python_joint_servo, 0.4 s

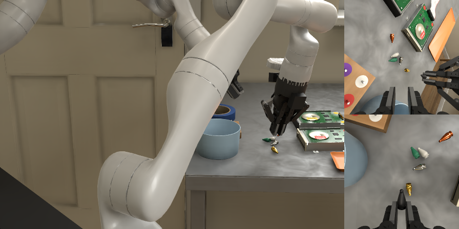R joints 15 56 7 49 -21 75 60, 688 -111 84, -3 24 -97, 91 -39 -12, 10. L joints -3 49 -19 70 -35 49 8, 698 58 142, 18 -67 -72, 0 -73 68, 17. Camera -395 -948 633, 61 71 -36, 75 -66 -1
right.servo_j([0.266, 0.969, 0.124, 0.858, -0.360, 1.311, 1.052])
right.gripper.move(0.010)
left.servo_j([-0.050, 0.851, -0.325, 1.225, -0.609, 0.863, 0.144])
left.gripper.move(0.017)

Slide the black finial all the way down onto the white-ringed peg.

right.servo_j([0.170, 0.982, -0.044, 0.876, -0.483, 1.240, 1.298])
right.gripper.move(0.007)
